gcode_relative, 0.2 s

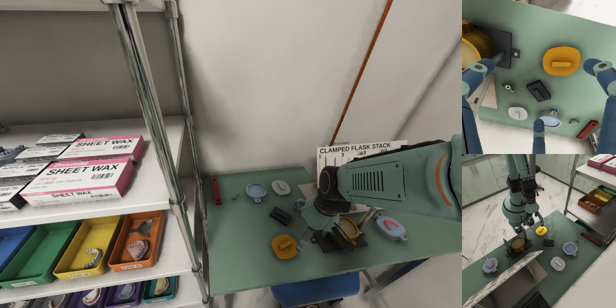R 315 -96 146, 17 -7 -98, 32 95 -1, 125, tips 0 -70 146, 61 35 146, -61 35 147. Base. Camera 57 197 663, 79 -13 -60, -16 -99 0

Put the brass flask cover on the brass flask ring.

G91 G1 X6.4 Y29.4 Z-35.5 A2.0 B5.2 C2.1 S125.9
